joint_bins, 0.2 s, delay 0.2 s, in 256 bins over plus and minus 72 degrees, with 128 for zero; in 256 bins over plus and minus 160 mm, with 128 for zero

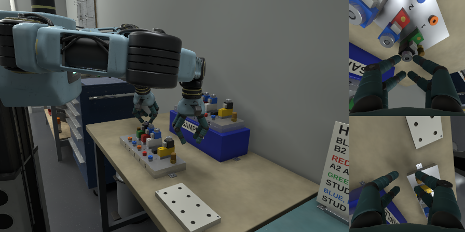R joints 87 33 -96 98 -94 83 68, 466 -99 991, 0 0 -100, -100 4 0, 32, tips 19 -24 131, 19 24 131, -19 24 131, -19 -23 131. L joints 102 39 -121 130 -106 86 -111, 358 191 970, 14 34 -93, -92 38 0, 22, tips 19 19 131, 19 -20 131, -19 -9 127, -19 9 127. Torso joints 782. Base. Camera 264 -788 1288, 20 93 -30, 98 -21 2

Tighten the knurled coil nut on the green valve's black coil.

128 128 128 128 128 128 128 73 128 128 128 128 128 128 128 128 128 128 128 128 124 132 132 120 141 126 160 57 128 128 128 128 128 128 128 124 130 128 131 130 128 128 128 128
